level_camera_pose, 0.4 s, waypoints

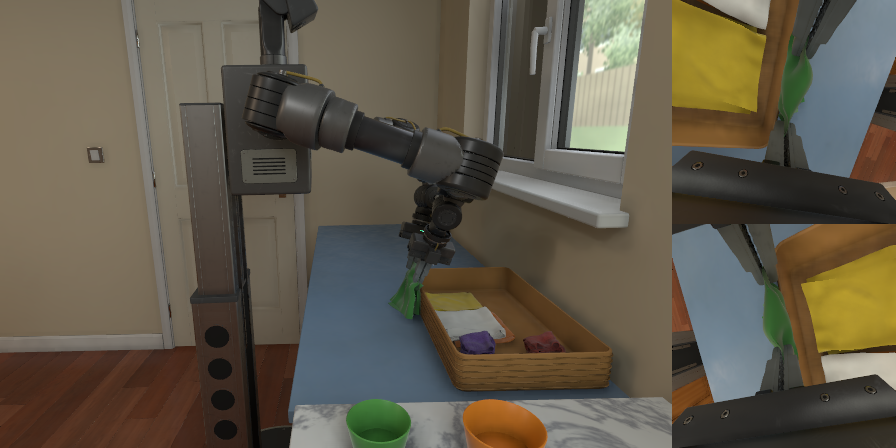R 216 395 1054, -26 93 27, 96 27 1, 3. L 215 394 1159, -27 95 -18, -96 -27 0, 4. Base. Camera 1299, 0 22 98, 100 2 0
R554599514474593527596527501003 L554599540473595482404473500004 B500500500

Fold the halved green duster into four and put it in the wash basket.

R563600514478594527597523500000 L563600540478596482403478500000
